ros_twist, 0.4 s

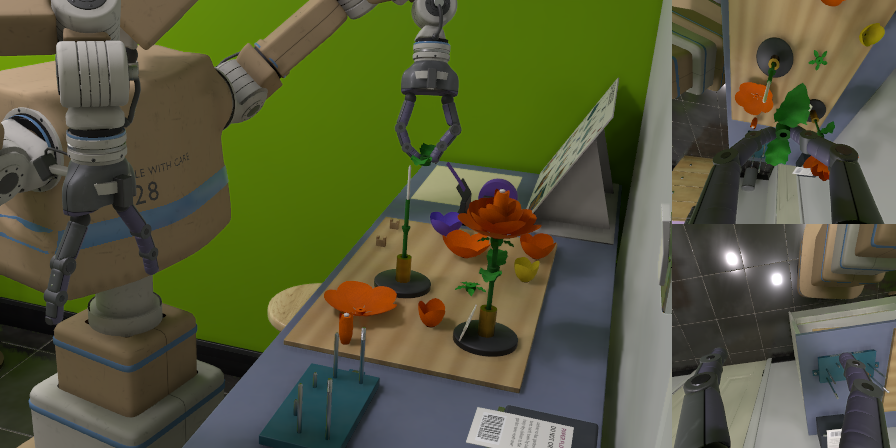R 331 -363 236, 0 0 -100, 0 100 0, 126, tips 0 -74 146, 0 74 147. L 439 250 260, 15 -29 -95, 88 47 0, 13, tips 0 14 146, 0 -15 146. Base. Camera 963 -981 651, -45 81 -36, 87 50 4

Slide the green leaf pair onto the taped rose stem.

right_twist: {linear: {x: 0.000, y: 0.000, z: 0.000}, angular: {x: 0.00, y: 0.00, z: 0.00}}
right_gripper: {position: 0.126}
right_thumb: {thumb_x: 0.000, thumb_y: 0.000, thumb_z: 0.000}
right_index: {index_x: 0.000, index_y: 0.000, index_z: 0.000}
left_twist: {linear: {x: -0.028, y: 0.029, z: 0.001}, angular: {x: 0.01, y: -0.01, z: -0.13}}
left_gripper: {position: 0.000}
left_thumb: {thumb_x: 0.000, thumb_y: 0.000, thumb_z: 0.000}
left_index: {index_x: 0.000, index_y: 0.000, index_z: 0.000}
cmd_vel: {linear: {x: 0.000, y: 0.000}, angular: {z: 0.000}}
